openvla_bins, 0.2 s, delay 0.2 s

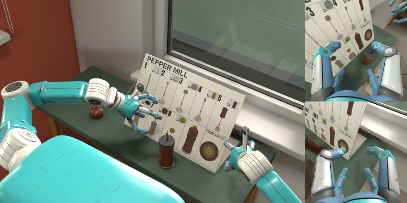R 269 170 1255, -2 -3 100, 72 69 4, 66, tips 0 -40 123, 40 0 123, 0 39 123, -39 0 123. L -9 50 1345, 78 37 50, 54 1 -84, 93, tips 0 54 124, 53 0 124, 0 -52 124, -53 0 124. Camera 1121, 0 -75 -66

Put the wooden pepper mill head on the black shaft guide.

128 128 128 128 128 128 133 128 128 128 128 128 128 128 128 128 128 128 128 103 119 153 128 118 117 203 128 128 128 128 128 128 128 128 128 128 128 128
